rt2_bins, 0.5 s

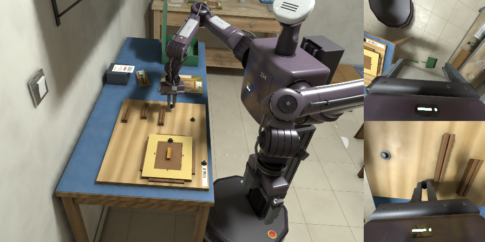R 394 -272 57, 1 1 -100, 99 -10 1, 13. L 361 453 260, 0 0 -100, 0 100 0, 110. Base. Camera 711 820 874, -25 -74 -63, -96 28 6

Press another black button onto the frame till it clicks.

0 168 208 139 128 128 128 255 128 129 128 128 128 128 0 128 128 128
